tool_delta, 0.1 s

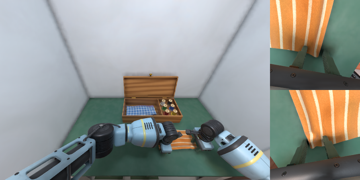R 383 633 235, 0 100 0, 1 0 100, 40. L 164 634 224, 0 100 1, -1 1 -100, 39. Base. Head 0 38. Camera 648, 0 62 79, 100 0 0

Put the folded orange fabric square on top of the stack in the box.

R500500495500500500500 L499499502500500500501 E499500
